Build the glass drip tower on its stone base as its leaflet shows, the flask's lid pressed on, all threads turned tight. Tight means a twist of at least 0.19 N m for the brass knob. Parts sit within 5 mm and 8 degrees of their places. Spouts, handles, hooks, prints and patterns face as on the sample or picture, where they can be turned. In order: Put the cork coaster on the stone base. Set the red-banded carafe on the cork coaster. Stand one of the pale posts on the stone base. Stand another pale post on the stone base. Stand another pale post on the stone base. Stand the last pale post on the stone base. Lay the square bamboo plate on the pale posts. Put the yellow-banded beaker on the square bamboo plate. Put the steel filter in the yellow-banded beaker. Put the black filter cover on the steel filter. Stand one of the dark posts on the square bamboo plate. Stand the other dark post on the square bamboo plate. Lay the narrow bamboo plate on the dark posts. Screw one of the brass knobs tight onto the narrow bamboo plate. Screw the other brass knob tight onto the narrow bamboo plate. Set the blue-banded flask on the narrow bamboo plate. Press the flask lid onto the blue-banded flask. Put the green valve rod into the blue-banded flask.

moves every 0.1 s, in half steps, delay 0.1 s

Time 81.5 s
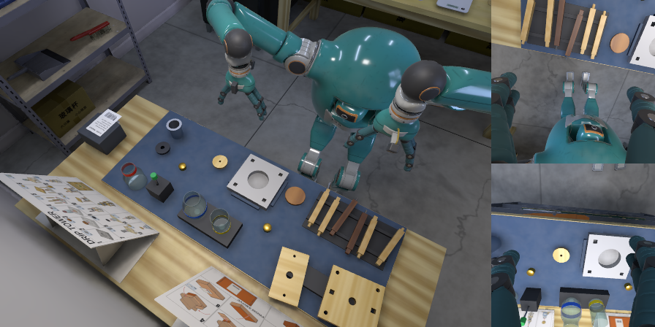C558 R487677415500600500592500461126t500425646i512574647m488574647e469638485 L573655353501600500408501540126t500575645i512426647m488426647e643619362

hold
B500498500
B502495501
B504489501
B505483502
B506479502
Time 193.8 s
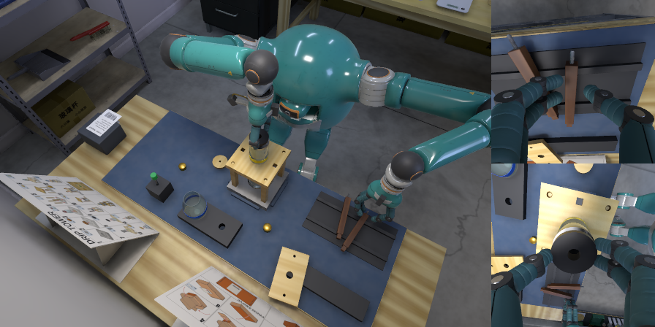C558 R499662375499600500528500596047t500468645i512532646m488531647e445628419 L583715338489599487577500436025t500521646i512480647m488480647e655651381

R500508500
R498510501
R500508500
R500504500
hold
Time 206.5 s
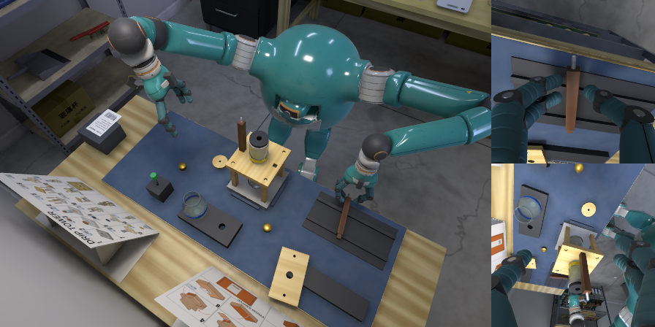C558 R447647382526596496514500599100t500441645i512558647m488558647e421632445 L572721353495599485593499464025t500521645i512480647m488479646e647646375

L500526500t500496500i500505500m500504500
L500514500m500505500
Lt500496500i500505500
Lt500496500i500506500m500505500
L500500500t500496500i500506500m500505500
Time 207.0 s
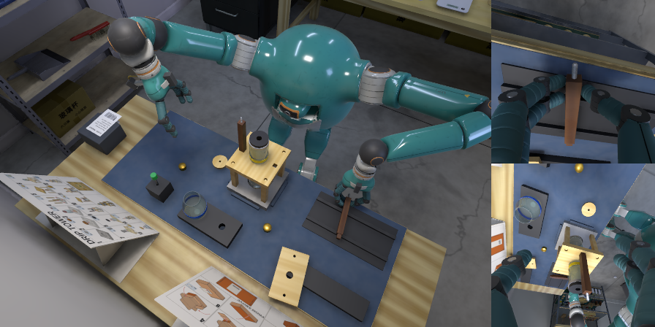C558 R447647382526596496514500599100t500441645i512558647m488558647e421632445 L572724353494599485593500464016t500517645i512484647m488484647e647647374

Lt500501500i500501500m500505500
Lt500494498i500505498m500504499
Lt500482492i500514494m500512495
Lt500471484i500522489m500520490
Lt500470483i500524488m500522489
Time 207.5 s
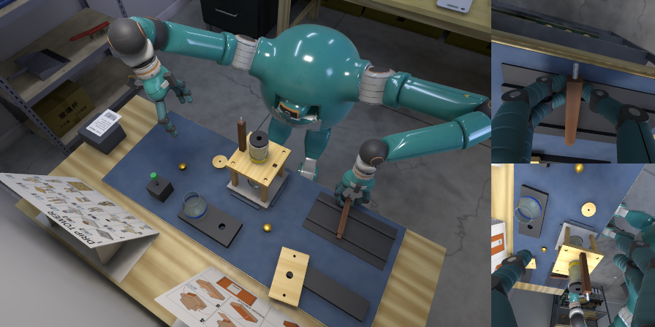C558 R447647382526596496514500599100t500441645i512558647m488558647e421632445 L572724353494599485593500464012t500515645i512487647m488486647e647647374

L500498500t500470483i500525487m500523488
L500484500t500471484i500525488
L498464501501498504500
L492440502506490511500e515488520
L486424502513482519500e519488525
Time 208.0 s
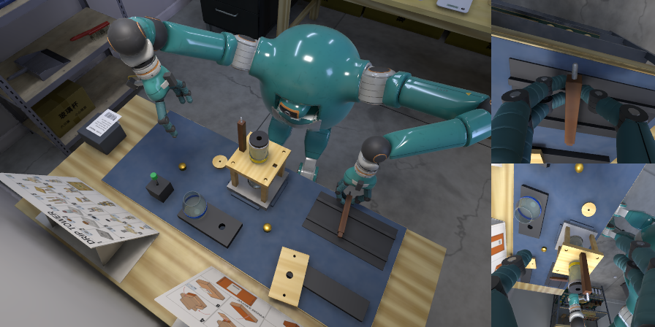C558 R447647382526596496514500599100t500441645i512558647m488558647e421632445 L571717353491599486594504467011t500515644i512487647m488486646e648645376

L472420505522474529500e515494520
L458422507528468535500e509494514
L450424508532466534500
L447428511536464532500
L444430510538466532500
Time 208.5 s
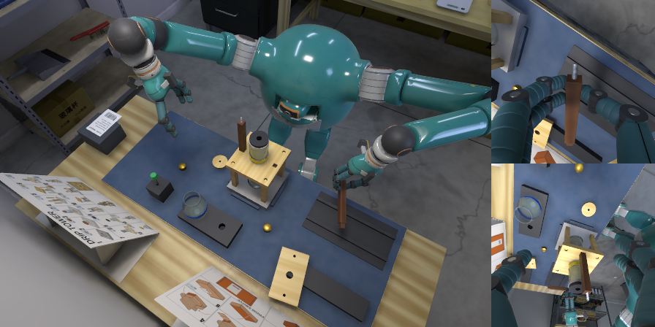C558 R447647382526596496514500599100t500441645i512558647m488558647e421632445 L559696356464593506593536502011t500515644i512487647m488486646e650643379

L444432510539468529500
L444432510543470528500
L443434512545472527500e484480495
L443434512546474525500e478460503
L443432512547474522500e475452506
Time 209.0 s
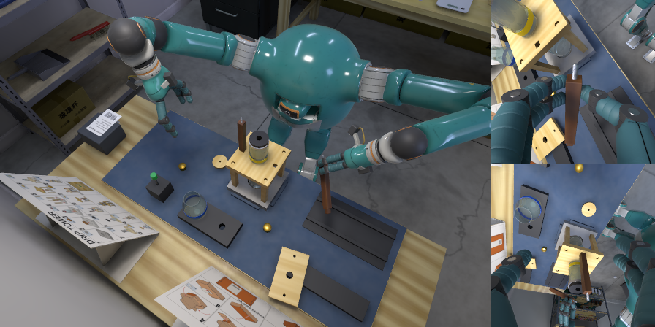C558 R447647382526597496514500599100t500441645i512558647m488558647e421632445 L543676359438574526576548545011t500515644i512487647m488486646e646638378

L442432510550476519500e472456503
L442436510550480519500e468462498
L442438510552484519500e465468495
L439436514554486518500e461472490
L434442515556488517500e457478485
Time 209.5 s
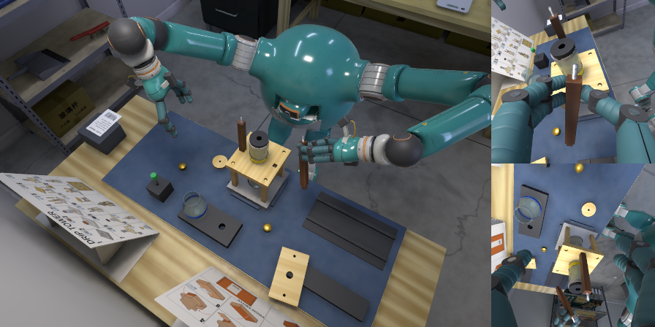C558 R447647382526597496514500599100t500441645i512558647m488558647e421632445 L526658363421545542557528577011t500515644i512487647m488486646e636627377

L434454515557490515500e455488479
L446496509550494511500e468518466
L462532506539496510500
L482530504523498507500
L497510503
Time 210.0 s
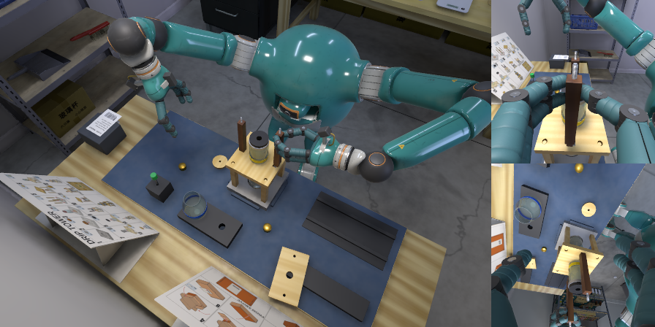C558 R447648382526597496514500599100t500441645i512558647m488558647e421633445 L513656365415517550551499586011t500515644i512487647m488486646e628630370

hold
hold
L501502502501496502500
L502506506501494502500
L502506506
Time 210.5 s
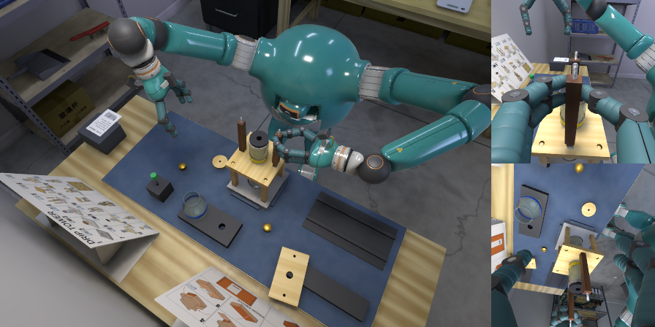C558 R447647382526596496514500599100t500441645i512558647m488558647e421633445 L514657366414516548549500587011t500515644i512487647m488486646e630631370

L501504502
L500504500
hold
hold
hold
L499502498503500501500
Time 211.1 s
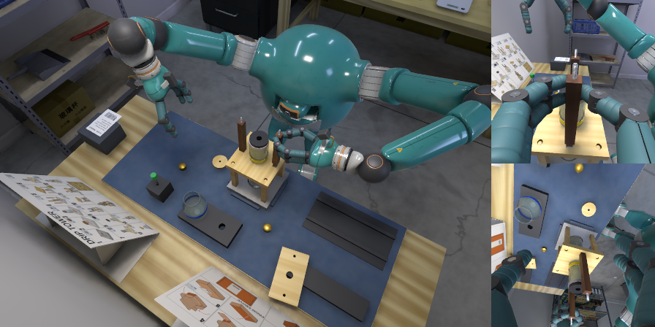C558 R447647382526596496514500599100t500441645i512558647m488558647e421633445 L514658366414516548549500587011t500515644i512487647m488486646e630631370

L499504498
L500510500
L500512500
L500508500
hold
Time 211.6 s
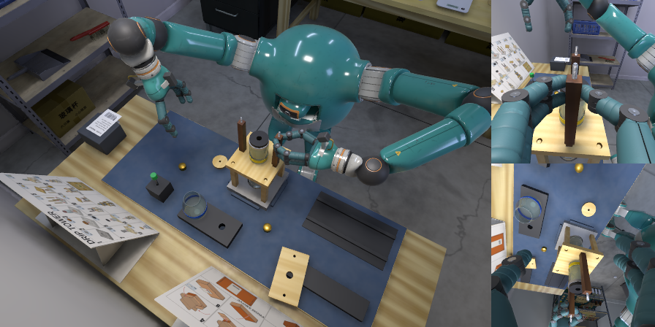C558 R447647382526596496514500599100t500441645i512558647m488558647e421633445 L514659366414515548549499587011t500515644i512487647m488486646e630632369

hold
hold
L500504500
L500508500
L500510500500498500500
L499512498
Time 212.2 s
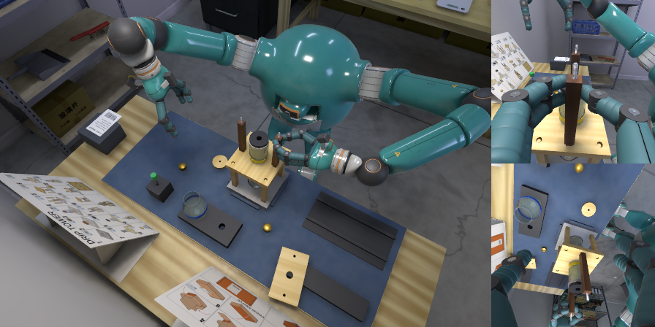C558 R447647382526596496514500599100t500441645i512558647m488558647e421633445 L514661366414515548548499588011t500515644i512487647m488486646e630633369

L499514498
L500516500
L500516500
L499516498t500472485m500524488
L499518498
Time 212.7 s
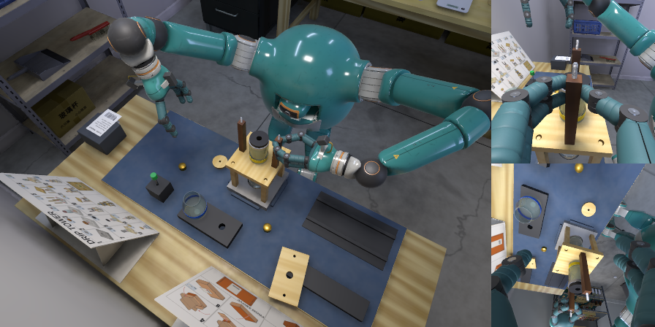C558 R447647382526596496514500599100t500441645i512558647m488558647e421632445 L514663366413514548548500588011t500515644i512487647m488486646e630634368

L500524500
L499500498500500500500t500471484m500523489
L501500497501500497500
hold
L500502500
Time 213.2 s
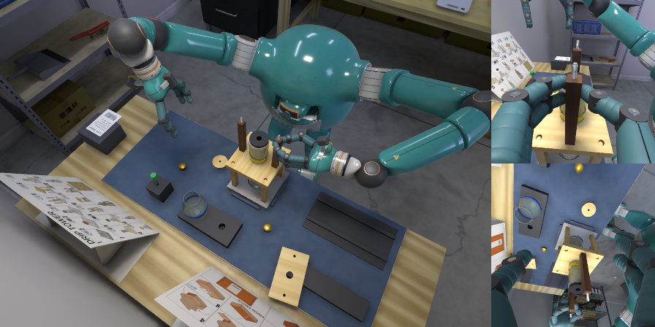C558 R447648382526596496514500599100t500441645i512558647m488558647e421633445 L514662366413515548548499588011t500515644i512487647m488486646e630634369

hold
hold
L500502500499500498500t500478489i500519492m500518492
Lt500492497i500507498m500506498
Lt500501500i500499500m500499500
Lt500502500i500498500m500498500
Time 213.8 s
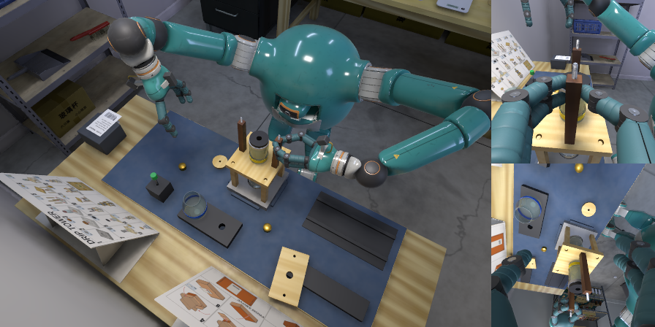C558 R447647382526596496514500599100t500441645i512558647m488558647e421633445 L514662366413515548548499588013t500515645i512486647m488486647e630634369

Lt500503500i500497500m500497500
Lt500504500i500496500m500496500
Lt500506500i500494500m500495500
Lt500504501
hold
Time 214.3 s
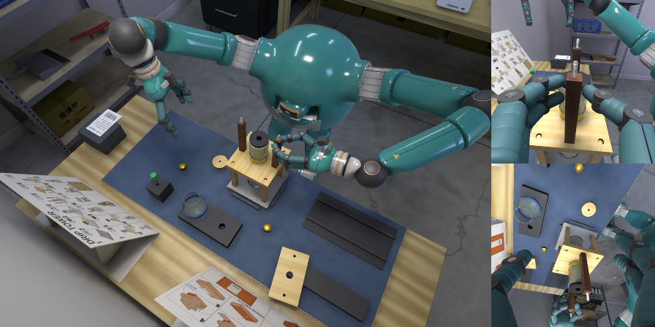C558 R447647382526596496514500599100t500441645i512558647m488558647e421633445 L514663366413515548548499588024t500521645i512480647m488480647e630634369

hold
L503496497
L522478482493502498500
L539464464482502495500t500503500i500497500m500496500e520494517
L534486443467506488500t500512500i500488500m500488500e502490508
